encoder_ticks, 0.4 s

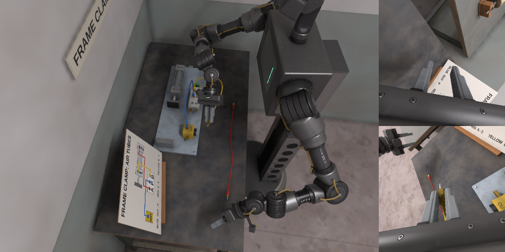R joints 60 12 -75 119 -61 -29 -66, 362 118 274, 3 73 -69, 87 -35 -34, 13. L joints -38 29 34 119 -28 -38 -27, 334 566 138, 70 27 -66, 55 38 74, 34. Torso joints 891. Base. Camera 450 846 1389, 0 -53 -85, -100 -1 0
2726,2183,1196,3405,1355,1718,1300,13,1614,2373,2430,3397,1730,1614,1745,34,891,0,0,2048

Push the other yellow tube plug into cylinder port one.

2829,2307,1310,3486,1288,1929,1680,0,1614,2373,2430,3398,1730,1613,1746,34,891,0,0,2048
